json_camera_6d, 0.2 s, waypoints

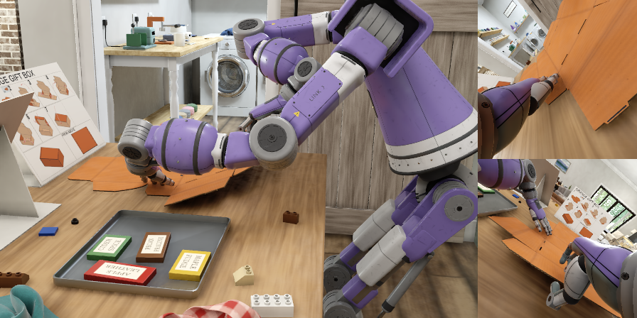R 56 -34 1405, -10 95 30, -99 -13 8, 27, tips 16 18 106, 16 76 108, 6 43 74, -10 40 66. L -221 111 1312, -16 93 33, -10 31 -94, 30, tips 55 -104 74, 27 -143 97, 5 -154 102, -18 -145 98. Base. Camera 1248, 1 -96 -29
{"right": {"position": [0.056, -0.034, 1.405], "rotation": [-0.117, 0.286, -0.951, -0.988, -0.134, 0.082], "gripper": 0.027, "thumb": [0.016, 0.018, 0.106], "index": [0.016, 0.076, 0.108], "middle": [0.006, 0.043, 0.074], "ring": [-0.010, 0.040, 0.066]}, "left": {"position": [-0.221, 0.111, 1.312], "rotation": [0.982, 0.184, -0.042, -0.099, 0.313, -0.945], "gripper": 0.030, "thumb": [0.055, -0.104, 0.074], "index": [0.027, -0.143, 0.097], "middle": [0.005, -0.154, 0.102], "ring": [-0.018, -0.145, 0.098]}, "base": [0.000, 0.000, 0.000]}

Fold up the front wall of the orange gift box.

{"right": {"position": [0.054, -0.030, 1.409], "rotation": [-0.109, 0.285, -0.952, -0.983, -0.172, 0.061], "gripper": 0.027, "thumb": [0.016, 0.018, 0.106], "index": [0.016, 0.076, 0.107], "middle": [0.006, 0.043, 0.074], "ring": [-0.010, 0.040, 0.067]}, "left": {"position": [-0.216, 0.126, 1.312], "rotation": [0.981, 0.176, -0.079, -0.119, 0.231, -0.965], "gripper": 0.015, "thumb": [0.055, -0.104, 0.074], "index": [0.027, -0.138, 0.103], "middle": [0.016, -0.135, 0.118], "ring": [-0.018, -0.144, 0.098]}, "base": [0.000, 0.000, 0.000]}
